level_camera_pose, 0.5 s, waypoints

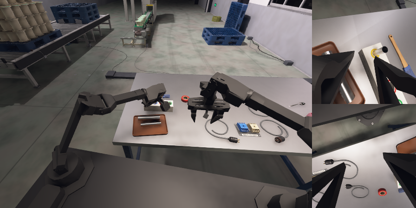R 203 435 383, 4 100 4, -99 3 13, 66. L -56 546 640, -40 79 47, 62 -14 77, 35. Camera 664, 0 67 75, 100 0 0
R551609346504600504401503513066 L486637410460579547562486577035

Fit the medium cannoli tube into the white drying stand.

L481638397492597524535480592041
